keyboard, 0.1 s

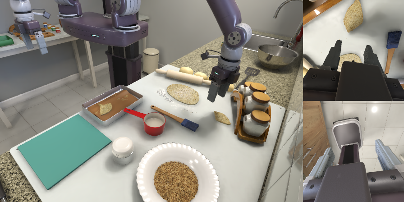R -518 305 775, 0 100 0, -87 0 49, 94. L 264 369 535, -2 100 1, -82 -1 -57, 52. Base. Camera 458, 2 60 80, 100 -4 0

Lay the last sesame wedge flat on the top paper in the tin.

L> d2
